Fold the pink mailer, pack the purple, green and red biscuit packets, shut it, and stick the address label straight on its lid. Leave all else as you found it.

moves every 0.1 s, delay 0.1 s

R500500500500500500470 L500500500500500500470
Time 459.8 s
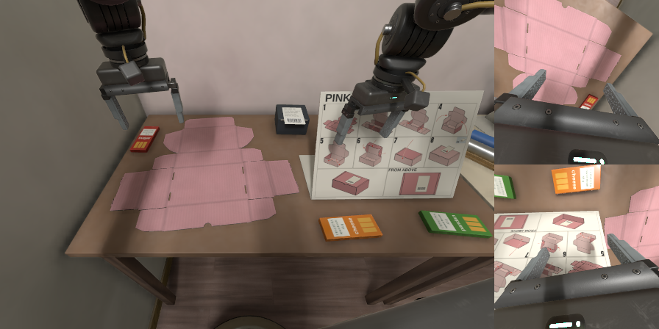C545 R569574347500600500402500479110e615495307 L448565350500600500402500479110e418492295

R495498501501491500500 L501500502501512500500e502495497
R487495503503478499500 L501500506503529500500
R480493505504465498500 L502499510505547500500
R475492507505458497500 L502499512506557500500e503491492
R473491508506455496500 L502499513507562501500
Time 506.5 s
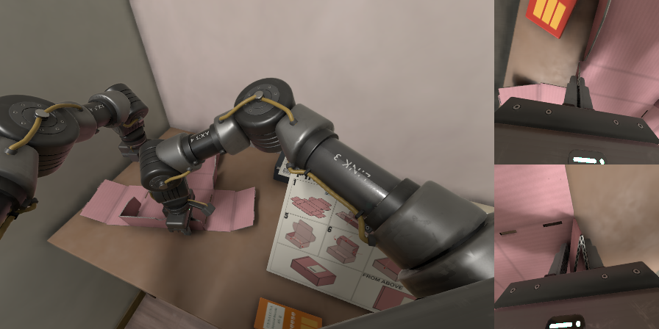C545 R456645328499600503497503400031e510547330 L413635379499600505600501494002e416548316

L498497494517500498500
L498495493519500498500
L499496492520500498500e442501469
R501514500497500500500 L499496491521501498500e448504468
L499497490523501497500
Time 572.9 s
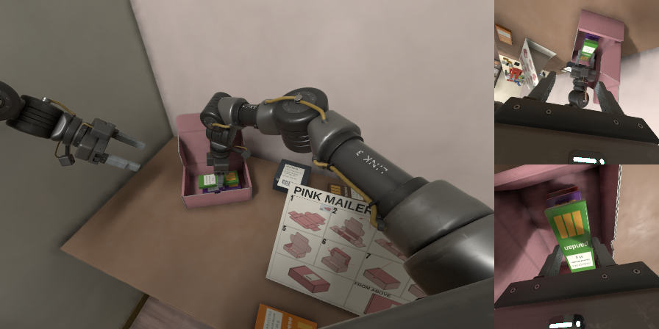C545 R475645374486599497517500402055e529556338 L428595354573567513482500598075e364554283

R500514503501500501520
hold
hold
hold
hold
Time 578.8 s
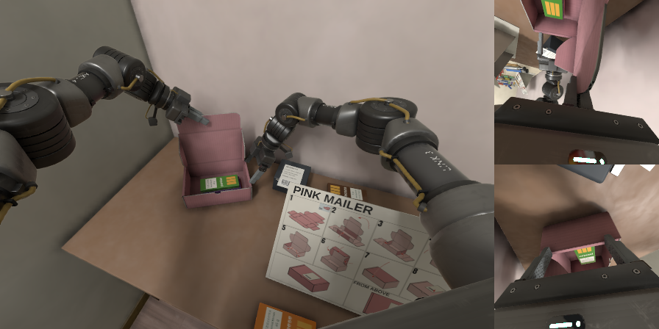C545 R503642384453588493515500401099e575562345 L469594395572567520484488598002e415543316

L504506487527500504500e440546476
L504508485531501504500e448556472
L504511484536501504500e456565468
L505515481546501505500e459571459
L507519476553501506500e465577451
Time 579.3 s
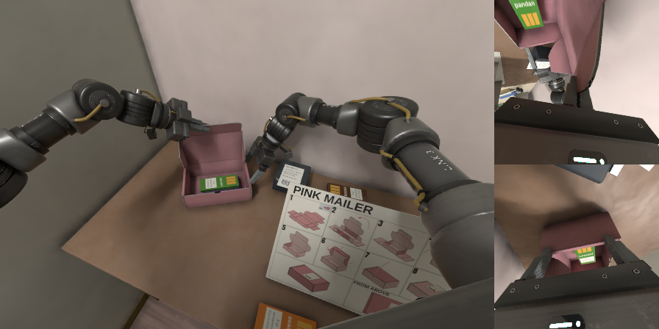C545 R503642383452588493515500401099e576562345 L470596387566557549487444582002e388564304

L508523474554502507500
L507524476551502507500
L507525480548501507500
L506526482541500506531
L505527484524500503500
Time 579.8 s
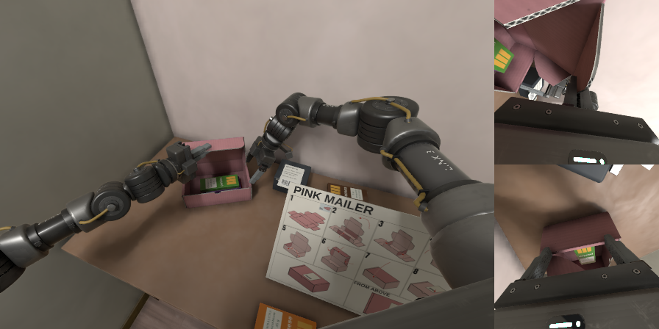C545 R503642383452588493515500401099e575562344 L472606373562500578501400500002e381605277

L505529485507501501540
L505533488494501499540
L504534488487500498534
L504535487479500497500
L504533486471500495500e490492499
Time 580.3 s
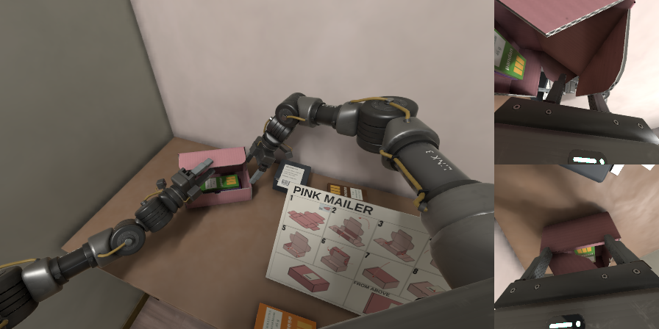C545 R503642383452588492516500401099e575562345 L473618366562495578501400492047e383612272

L504528485462501494500
L505521486456501493491
L505513488452501493500
L503508492451501493471
L499501497451500493500
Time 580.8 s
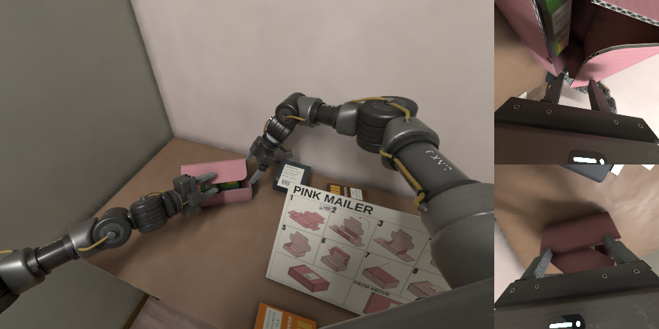C545 R503642384452588492516500401099e575562345 L476627358565534568491414551044e377602276

L498497501453500494490e510451542
L497498506458500495500
L498503509466500496500
L498513507480499498500
L499520504494499499500
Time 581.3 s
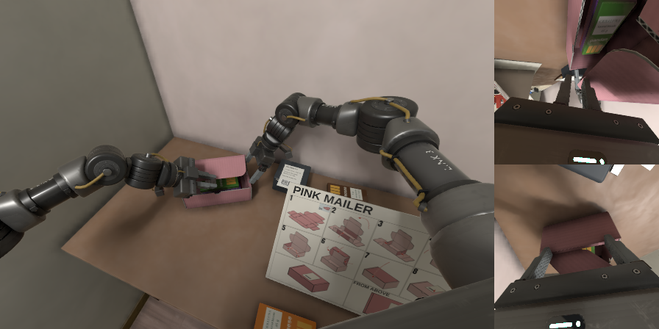C545 R502642383452588492516500401099e575562345 L475626358571563532485469594020e381583293

L499525502502499501500
L499525502504499501500
L499525502
L500526499500500500500
L502520492
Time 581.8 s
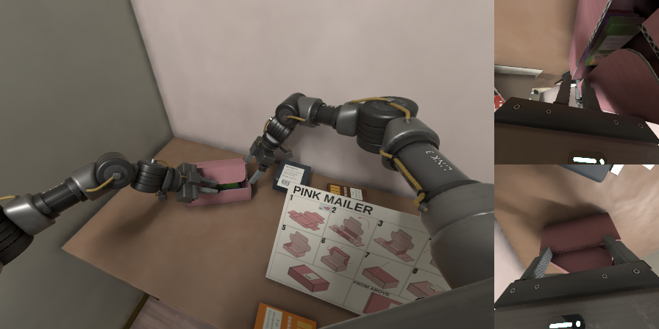C545 R503642384452588494515501401100e575562345 L475635358570564532484470594020e383588292

L504516486
L503517487
L502522492e500509495
L501526497496500499500
L501525500493500499500
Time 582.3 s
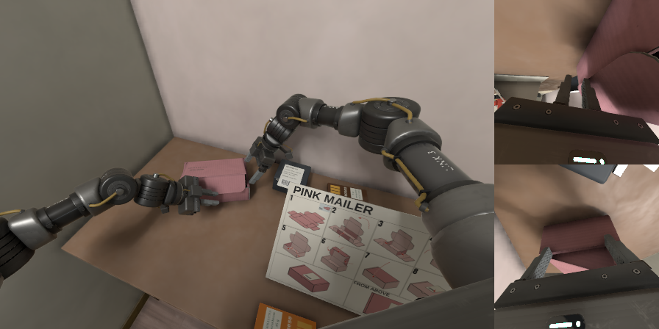C545 R503642384452588495515503401099e576562344 L476644352570564532485470594020e382593288

L501523501493500499500
L500519501495500499500
L500514501
L500508502
hold
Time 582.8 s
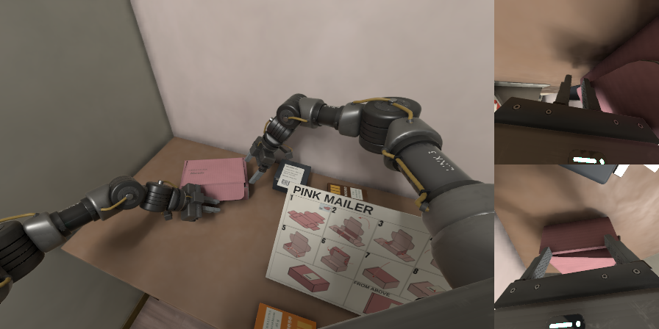C545 R503642384452588495515503401100e577562344 L476653351571565527484478596020e385596288

hold
hold
R501508497492499498500 L499491503503505503500
R501506497488500497500 L498482504507508507500
R498506498489504497500 L497479506506506508500
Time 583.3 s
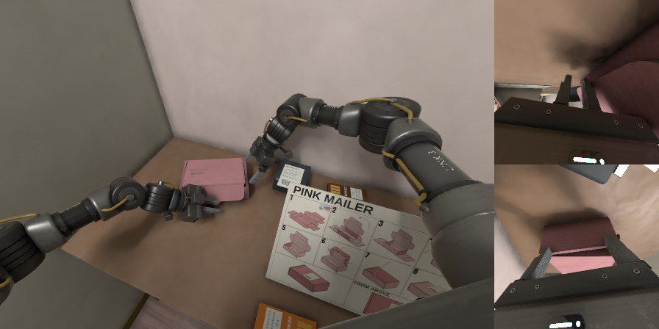C545 R503642384452588494516502401100e576562344 L476653351571566527486476596020e385595289

R497508498494508497500 L496483507502501508500
R498512498500507498500 L496483508500498508500
R500513498503504499500 L497483508499498509500
R502513498502501499500 L497483508499498509500
L496483509499498508500
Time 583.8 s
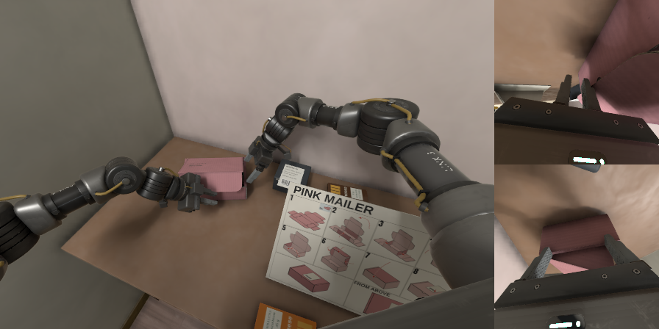C545 R501642384452588497507501400100e577563344 L474643354561574528493470595020e385586294

L495484509
L495485508
L496491506
hold
hold
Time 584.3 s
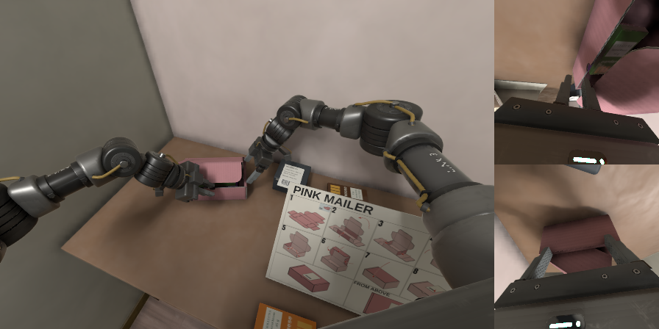C545 R501642384451587498507502400100e578563344 L472635357556578529493470595020e386579298

hold
L494504498500501502525
L489507494500502504540
L486508493499501506540
L485508495499500506535
L486509499499499506500
